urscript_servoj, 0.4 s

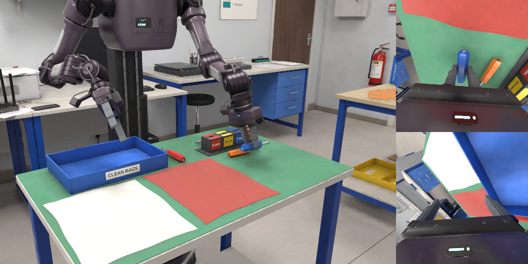R joints -22 22 17 122 -38 -49 -16, 478 -319 953, 70 0 -71, -62 50 -61, 110. L joints 33 -1 -29 62 -7 -84 -52, 623 83 870, 23 16 -96, -97 -6 -24, 24. Torso joints 822. Base. Camera 1391 -730 1264, -76 58 -31, 61 79 1
servoj([-0.3866, 0.3802, 0.2882, 2.1371, -0.6598, -0.8597, -0.2832]) # right
rq_move(0) # right
servoj([0.5775, -0.0115, -0.5049, 1.0880, -0.1230, -1.4619, -0.9089]) # left
rq_move(199) # left
set_torso([0.822])
set_base([0.000, 0.000, 0.0000])

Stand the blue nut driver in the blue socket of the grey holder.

servoj([-0.3846, 0.3806, 0.2875, 2.1345, -0.6596, -0.8597, -0.2835]) # right
servoj([0.2629, 0.1623, -0.4855, 1.6087, -0.0055, -1.3079, -0.7556]) # left
rq_move(255) # left
